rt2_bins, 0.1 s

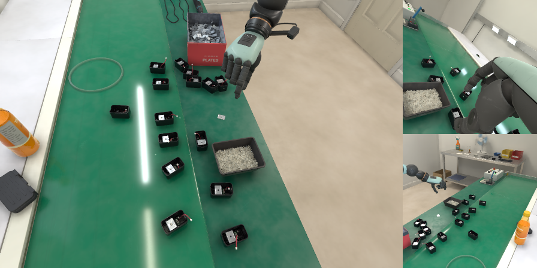R 286 76 936, 30 10 -95, 95 9 31, 31, tips 15 12 125, 23 74 126, 5 43 74, -11 40 66, -27 38 60. Base. Camera 700 256 1331, -48 -33 -81, -63 78 5

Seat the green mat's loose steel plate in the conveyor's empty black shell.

0 126 124 124 127 129 130 191 128 127 128 128 127 128 128 128 128 128 128 128 128 128 128 128 128 128
